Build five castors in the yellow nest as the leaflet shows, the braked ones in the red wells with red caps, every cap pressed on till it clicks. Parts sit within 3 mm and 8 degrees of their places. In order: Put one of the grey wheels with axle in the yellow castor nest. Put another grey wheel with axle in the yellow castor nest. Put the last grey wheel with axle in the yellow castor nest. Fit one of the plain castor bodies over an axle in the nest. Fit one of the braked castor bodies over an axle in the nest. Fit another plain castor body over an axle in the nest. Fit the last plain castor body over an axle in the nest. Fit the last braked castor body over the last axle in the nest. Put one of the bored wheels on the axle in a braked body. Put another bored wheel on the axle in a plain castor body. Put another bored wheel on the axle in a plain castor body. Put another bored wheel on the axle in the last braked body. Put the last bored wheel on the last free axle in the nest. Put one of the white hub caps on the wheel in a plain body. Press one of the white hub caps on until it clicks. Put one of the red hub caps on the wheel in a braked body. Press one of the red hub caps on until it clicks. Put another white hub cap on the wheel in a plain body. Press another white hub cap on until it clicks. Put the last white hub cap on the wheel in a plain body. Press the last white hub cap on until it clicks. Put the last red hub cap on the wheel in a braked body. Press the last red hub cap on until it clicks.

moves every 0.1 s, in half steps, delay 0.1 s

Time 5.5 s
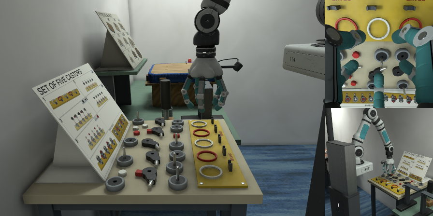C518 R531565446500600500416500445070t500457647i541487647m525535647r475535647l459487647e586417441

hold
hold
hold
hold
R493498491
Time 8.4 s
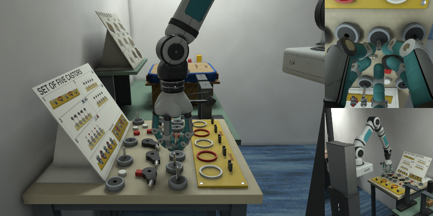C518 R504582411500600500416500445025t500479647i520494647m512517647r488516647l481493646e561437424

R501538503500500500500t500502500i498501499m499498499r501498499l501501500
R501532503t500505500i494502500m497495500r503495500l504502500
R502522501t500505500
R502510501t500505500i495501500m497496500r503496500l505501500
Rt500505500i494502499m496495499r504495499l505501500
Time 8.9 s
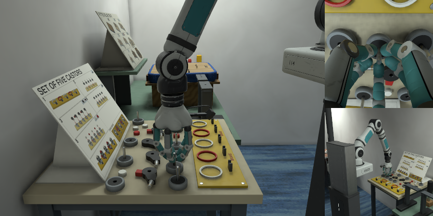C518 R504590411501600500416501445016t500484647i515495647m510513647r491512647l484495647e557442423

Rt500505500l505501500
Rt500502500i498500500m499498500r501499500l503501500
Rt500505497i493502496m495494496r505494496l507503496
Rt500502500i498501500m499498500r501499500l502501500
Rt500502499i497501498m498497498r502497498l504501498
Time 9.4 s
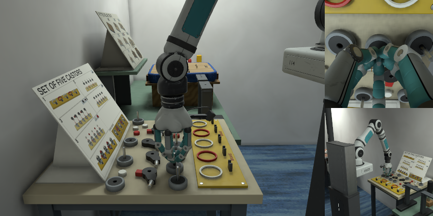C518 R504590411501600500416501445007t500489647i511496647m507509647r494509647l488496647e557442423

Rt500506497i492503496m495494496r505493495l508502496
R504496502t500508495i489504493m493491493r507490493l511504493
R511484500t500507496i491503494m494492494r506491494l509503494
R522470494i492503495m495493495r505492495l508503495
R550466484t500505497i493502496m496494496r505493495l506502496
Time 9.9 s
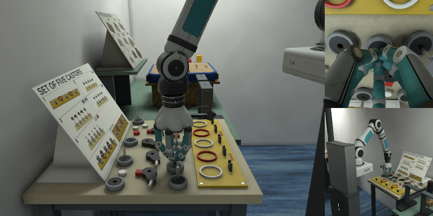C518 R504589411501600500416501445003t500490646i509497646m506508646r494508646l491497646e558440423

R575468477t500504498i495502497m497495497r504494496l505502497
R585476473l506502497
R583488472i494502497
R564502481t500505497
R541508489
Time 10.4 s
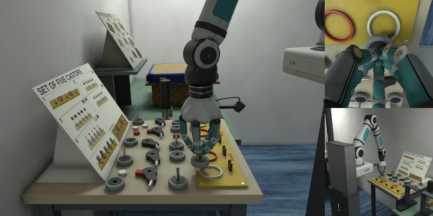C518 R523582404500600500416500445004t500490646i509497646m506508646r494508646l490497646e569430420

R519506495
hold
hold
hold
R501506503
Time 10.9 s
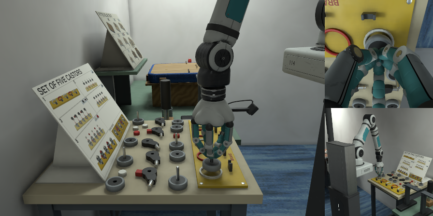C518 R528584403501600500416501445004t500490646i509497646m506508646r494508646l490497646e571430418

R499512502499500502500
R499514502
R501512503
R501512503
R501510503t500503498i496502497m497497498r503496497l505501497
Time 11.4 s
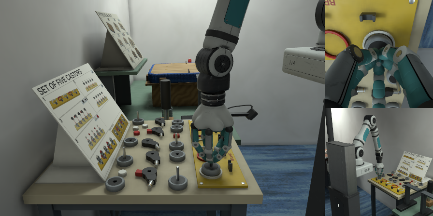C518 R528587403500600500416500445004t500490646i509497646m506508646r494508646l490497646e568432418

Rt500501499i499501499m499499499r501499499l502500499
R502500501t500499500i501500500m501500500r500501500l499500500
hold
Rt500499500i501500500m501501500r499501500l499500500
R501500503t500499500l499500500
Rt500498500i502499500m501502500r498502500l498499500
Rt500498500i503499500m501502500
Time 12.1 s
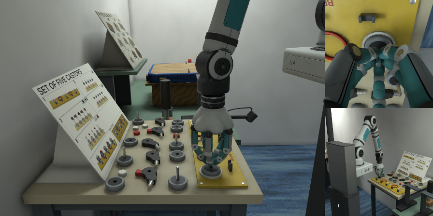C518 R528589403500600500416500445008t500488646i511497646m507509646r493510646l488496646e567433417

Rt500498500m501502500l498500500
Rr499501500l499500500
hold
hold
R501482503l499500500
R501462503m500501500
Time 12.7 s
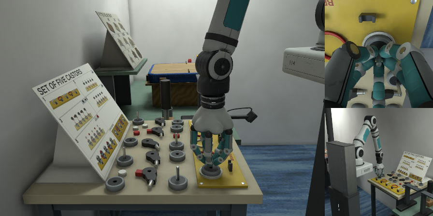C518 R528588403500600500416500445013t500485646i514496646m509511646r491512646l486496646e567433417

R504446502
R502440501
R490452498
R477470493t500497500i502499500m502502500r499502500l498499500
R454490481t500494500i506498500m503504500r497505500l495498500
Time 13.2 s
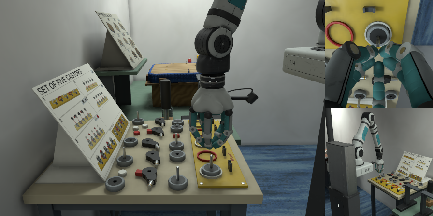C518 R527575402500600500416500445014t500485646i514496646m509512646r491512646l486496646e576425420

R435504473
R425516471
R427520472
R445518477
R463512484
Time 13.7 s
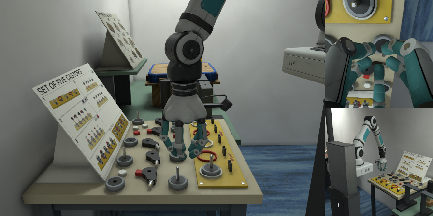C518 R507579394500600500416500445024t500480646i520494646m512516646r488517646l481494646e565435416

R483506495
R496500500
hold
hold
R501510503
R501524503
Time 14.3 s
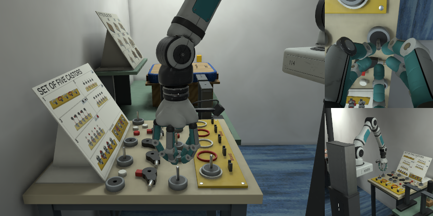C518 R505580393500600500416500445024t500480646i520494646m512516646r488517646l481494646e564437415

R503534503
R504538502t500501500i499500500m500499500r500499500l501500500
R502532501t500504500i496501500m498497500r502496500l504501500
R501522503
R501508503t500504500i496502500m497497500r503496500l504502500
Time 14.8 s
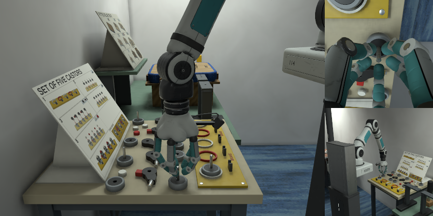C518 R505589393500600500416500445020t500482646i518494646m511515646r489515646l483494646e559443413

Rt500504500i496502500m497496500r503496500l504502500
R502498501t500504500i496502500r503496500l505501500
Rt500504500i495501500m497496500r503496500l505501500
Rt500502499i496501498m498497498r502497498l504501498
Rt500509495i486504492m492488492r509488492l514505492
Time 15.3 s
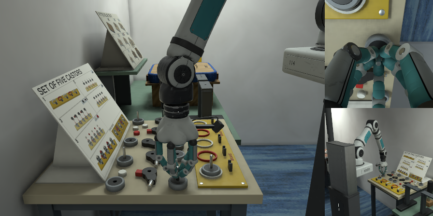C518 R505590393500600500416500445009t500487646i513496647m508510647r492510647l488496647e559443413

Rt500502500i498501500m499498500r501499500l502501500
Rt500504498i494502497m496495497r504495497l506502497
R503494503t500510494i485505490m490488490r509487490l515505490
R507482509t500514491i480506485m488484485r512483485l520507485
R514466519t500511493i483505488m490486488r511486488l517506488
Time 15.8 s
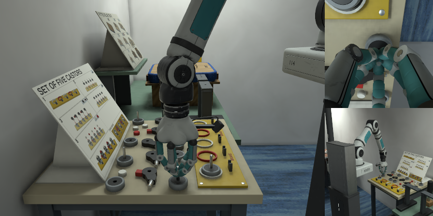C518 R505589393500600500416500445003t500490645i509497645m505507645r494507645l491497645e560442414

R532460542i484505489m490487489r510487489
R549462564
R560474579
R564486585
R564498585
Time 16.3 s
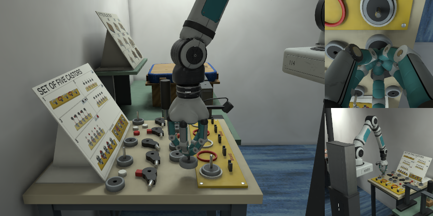C518 R515581406500600500416499445002t500490645i509497645m505507645r495507645l492497645e567432421

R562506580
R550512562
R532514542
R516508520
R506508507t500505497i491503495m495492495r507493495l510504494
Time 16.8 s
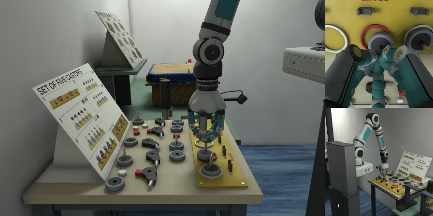C518 R528583424500600499416499445000t500492644i507497644m504506644r495505644l493497645e570427430

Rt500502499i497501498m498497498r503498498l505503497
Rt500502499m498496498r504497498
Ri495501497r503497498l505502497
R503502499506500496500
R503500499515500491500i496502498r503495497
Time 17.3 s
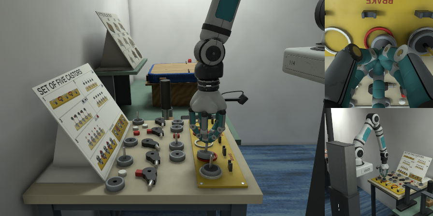C518 R529584425500600500416500445003t500490645i509497645m505507645r495507645l492497645e570428430

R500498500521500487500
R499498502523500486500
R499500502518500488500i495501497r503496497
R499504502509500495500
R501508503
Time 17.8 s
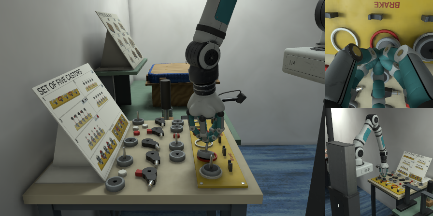C518 R529583425510598516417518446004t500489646i510497645m506508645r494507645l492496645e567431425

R502512501t500504498i494502497
R500516500
R502520501i494502497m496495497r504496497l506503497
R503522503t500502499i497501499m498497499r502498499l503502499
Rt500501500i499500500m500500501r500500501l501500500
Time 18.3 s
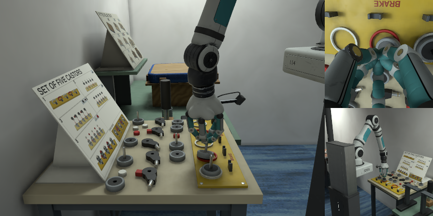C518 R529584425510598517417518446003t500489645i509496645m505507645r495506645l492496645e566432425

R505518504t500500499i500500499r500501500l501500499
Ri500500499m500500499r500501499l501500498
Rt500500499i501500499m500500499r500501499l500500499
Rt500499500m500501499
hold
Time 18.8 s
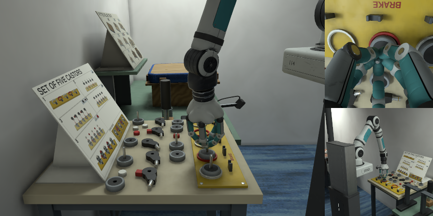C518 R529587425510598517417518447007t500488645i511495645m507509646r493508645l490495646e565433424

Ri499501500m500500499
Ri500501500m500501499r499501500l498500500
Rt500499501i501500501m501501501r499502501
Ri502500501m501501501r499502501l498500501
Rm501501501r499502501l498500501
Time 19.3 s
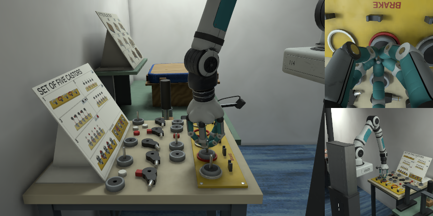C518 R529587425510598517417518447010t500486646i512496645m508511646r492510645l488495646e565433424

hold
hold
R501480503
R499462502
R488458502
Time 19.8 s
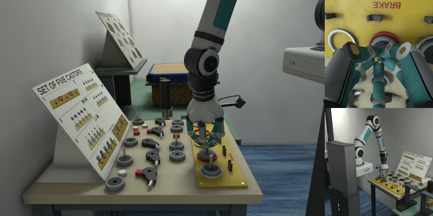C518 R529585425510598517417518446013t500486647i513496646m509512647r492512646l486495647e566432425

R471462501497500501500t500498500i502499500m501501500r499501500l499500500
R441470501494500504500t500495500i505498501m503504500r497504500l495499500
R418480500494500504500t500494500i506498501m503505500r497505500l495499500
R405490499492500503500
R403496498491500505500
